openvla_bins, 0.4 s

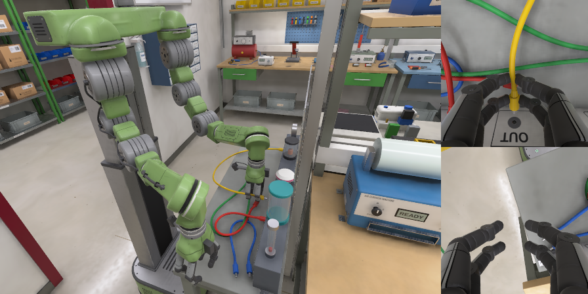R -55 315 607, 4 85 52, 61 -44 66, 31, tips 18 -23 146, 18 23 146, -18 23 146, -18 -23 147. L 135 188 903, 5 85 52, 35 -50 79, 0, tips 18 5 146, 18 -11 146, -18 -12 145, -18 13 145. Base. Camera 681, -5 -85 -52

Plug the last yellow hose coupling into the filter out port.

128 128 128 128 128 128 61 128 128 128 128 128 128 128 128 128 128 128 128 136 129 127 126 136 125 0 128 128 128 128 128 128 128 128 128 128 128 128 128 128 128
